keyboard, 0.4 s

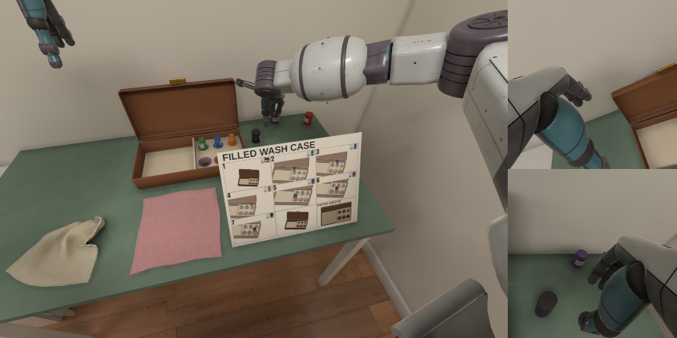R 66 503 736, -5 100 6, 45 -4 89, 50, tips 21 23 153, 30 93 155, 5 93 154. L -447 178 535, 0 100 0, 39 0 -92, 119, tips 22 14 152, 30 -130 154, 6 -130 154. Base. Head -23 48. Camera 653, 0 74 67, 100 0 0

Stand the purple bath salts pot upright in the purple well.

R> d28 w78 e15 j2
